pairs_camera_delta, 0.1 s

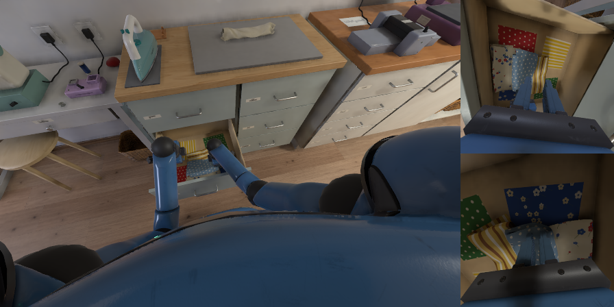R -81 63 953, -1 45 89, 22 87 -44, 14. L -244 13 749, -7 15 99, -21 -97 13, 26. Base. Camera 1274, 0 -48 -88

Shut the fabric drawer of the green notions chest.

R: position x=+0 y=-15 z=-23 rotation rx=+1.0 ry=+0.0 rz=+0.0 | L: position x=+0 y=+0 z=+0
